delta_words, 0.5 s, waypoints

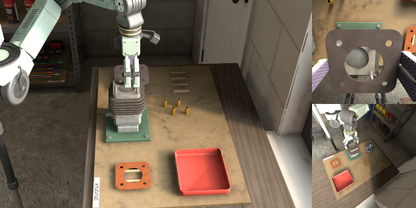R -64 761 1056, 0 100 -1, 8 -1 -100, 106. Base. Camera 1005, 1 64 77, 100 -2 0

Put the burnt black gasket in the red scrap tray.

R right 146 up 6 near 132 tipaway 0 close 6 B500500500
